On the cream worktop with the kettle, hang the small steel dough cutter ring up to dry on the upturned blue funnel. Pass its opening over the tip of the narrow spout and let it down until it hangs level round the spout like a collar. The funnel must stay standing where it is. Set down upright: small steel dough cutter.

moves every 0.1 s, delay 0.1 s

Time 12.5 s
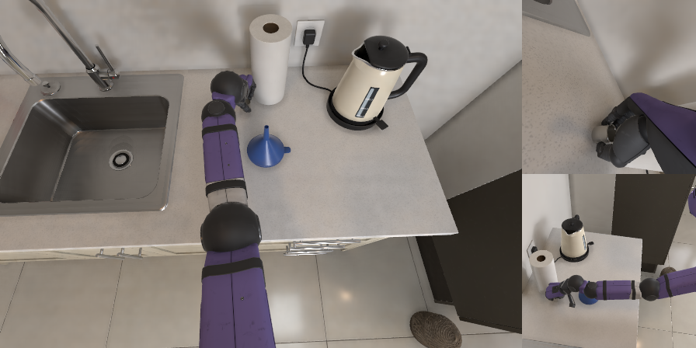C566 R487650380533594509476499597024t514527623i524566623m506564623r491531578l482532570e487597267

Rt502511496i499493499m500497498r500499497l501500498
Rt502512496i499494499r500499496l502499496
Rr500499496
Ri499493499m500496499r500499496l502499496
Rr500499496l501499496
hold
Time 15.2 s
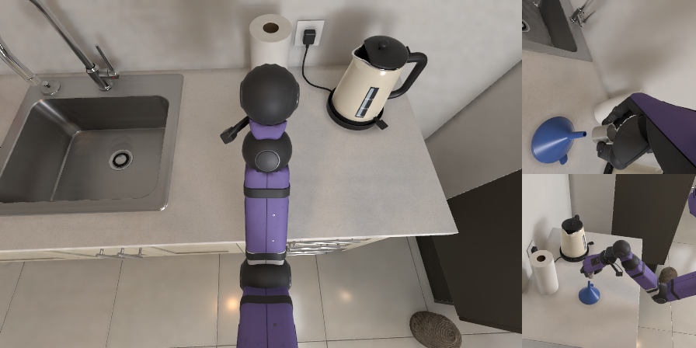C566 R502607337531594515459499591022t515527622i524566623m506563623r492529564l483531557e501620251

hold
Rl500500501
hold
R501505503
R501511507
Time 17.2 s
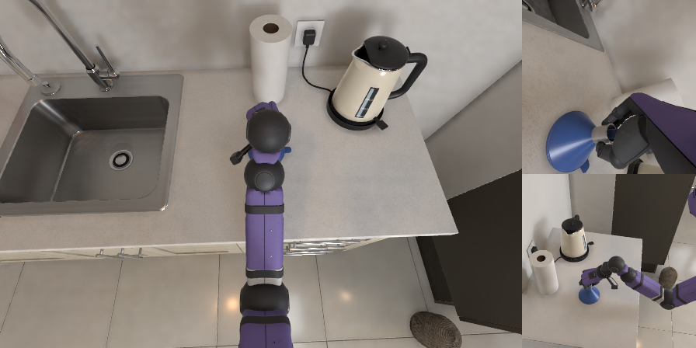C566 R503633339531594514459500591023t515527622i524565623m506563623r492529564l483531557e501630240

Rt502514496i499492499m499496499
Rl501500500
Rt501507498i500496499m500498499
Rt500499500i499500500m501500500r500500501l500500501
Rt500498500i500502500m501502500r500500501l500500501
Rt500497500i500503500m500503500r500500499
Rt500497500i500504500m500504500r500500499
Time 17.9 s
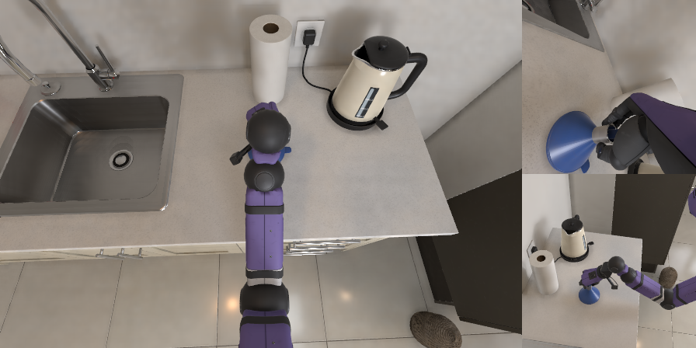C566 R503633339531594514459500591025t514525622i523567623m506564623r492529565l482531557e501630240

Rt500494500i500509500m500509500r500500503l500500502
Rt501494500i500509500m500511500l500500508
Rm500508500r499501509l500500506
Rl500501508
Rr500502506
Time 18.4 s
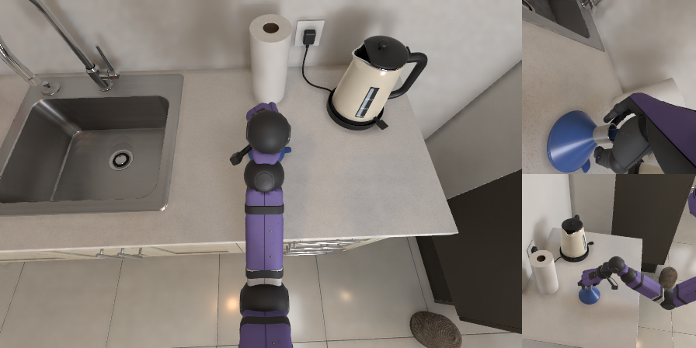C566 R503633339531594514459500591043t515518622i524577623m506576623r492529570l482531563e500630240

Rr500501503l500502504
Rr500501503l500501502
R500496500l500501502
R500490500l500500503
R500479501
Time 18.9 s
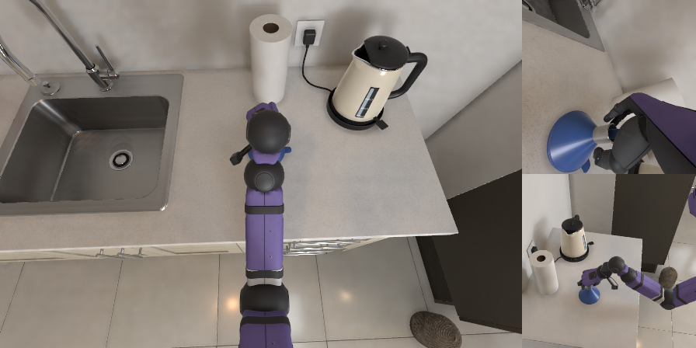C566 R503633339531594514459500591045t515517622i524578623m506577623r491531577l482532569e501630240

R500468501
R500458498500501500500
R500452494
R500455486
R499465476
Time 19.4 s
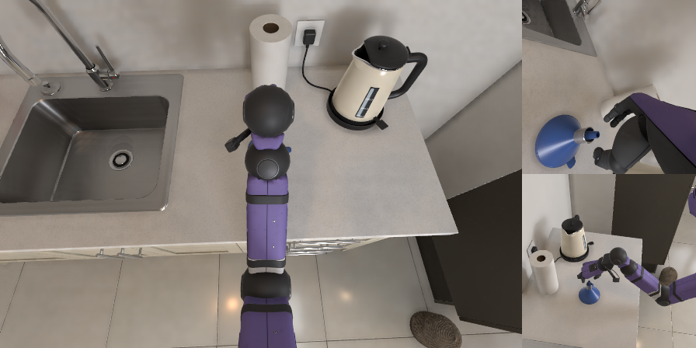C566 R503616338531594514459500591045t515517622i524578623m506577623r491531578l482532571e501624247

R499478470
R499487472
R499493481
R499498490
hold
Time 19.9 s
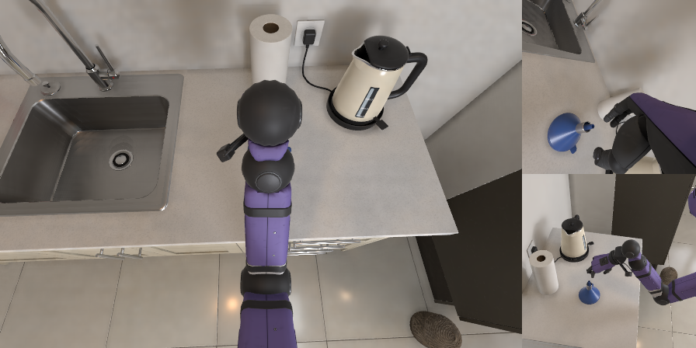C566 R502605326531594514459500591045t515517622i524578623m506577623r491531578l482532571e501623248

hold
hold
hold
hold
hold
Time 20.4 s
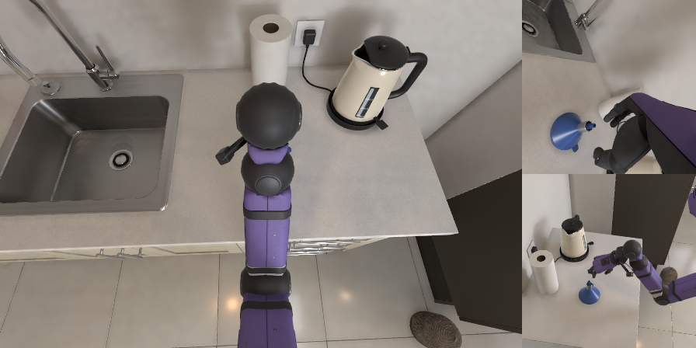C566 R502605325531594514459500591045t515517622i524578623m506577623r491531578l482532571e501623248

hold
hold
hold
hold
hold
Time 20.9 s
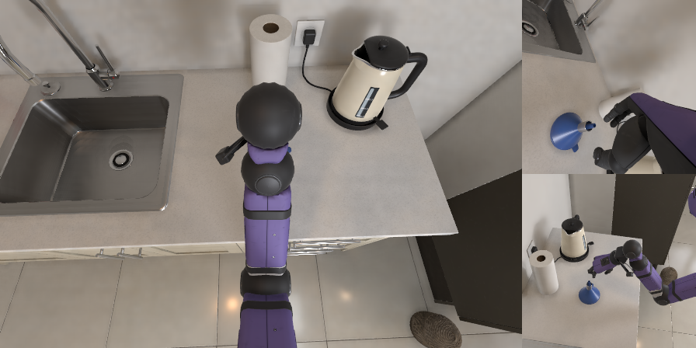C566 R502605325531594514459500591045t515517622i524578623m506577623r491531578l482532571e501623248

done
